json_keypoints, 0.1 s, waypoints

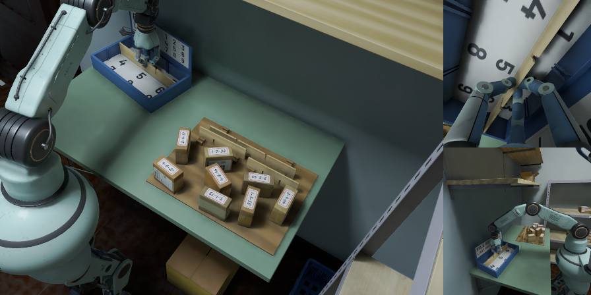R 610 141 58, -5 1 -100, 98 -19 -5, 0, tips 0 -10 146, 5 4 145, -5 4 145. Base. Camera -302 -671 1047, 57 28 -78, 53 -85 8
{"arm": {"points": [615.5, 139.8, 177.4, 600.0, 142.5, 58.0, 619.6, 138.7, 57.0], "thumb": [0.0, -10.2, 146.2], "index": [5.5, 4.2, 145.2], "middle": [-5.1, 4.2, 145.5]}, "base": [0.0, 0.0, 0.000]}

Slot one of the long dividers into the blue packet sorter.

{"arm": {"points": [615.5, 139.9, 176.4, 599.4, 142.8, 57.1, 620.3, 138.7, 56.0], "thumb": [0.0, -12.3, 146.2], "index": [7.6, 5.3, 145.3], "middle": [-7.2, 5.3, 145.5]}, "base": [0.2, 0.6, 0.000]}
